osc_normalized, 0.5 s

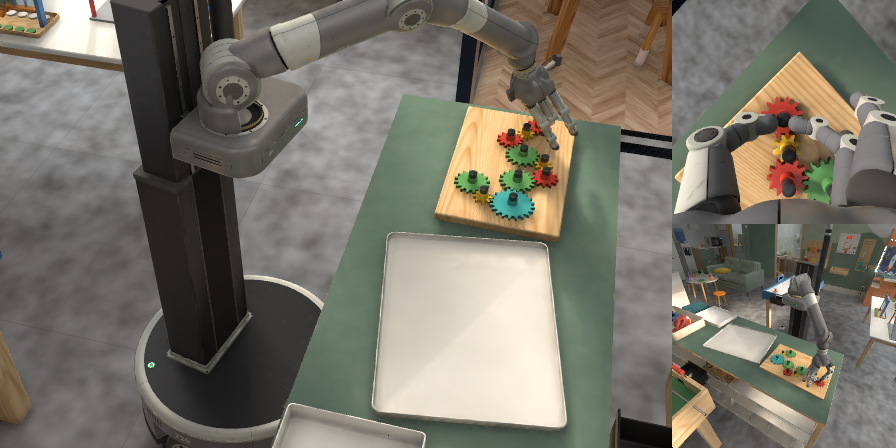R 593 614 58, 27 31 -91, 80 -60 4, 12, tips 0 -20 158, 30 94 176, 0 16 160, -30 96 176. Base. Camera 950 -1252 1350, -34 66 -67, 89 46 0

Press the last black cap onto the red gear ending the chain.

[-0.002, 0.001, -0.025, 0.000, 0.000, 0.000, 1.00, 0.000, 0.000, 0.000, 0.000, 0.000, 0.000, 0.000, 0.000, 0.000, 0.000, 0.000, 0.000, 0.000, 0.000, 0.000]
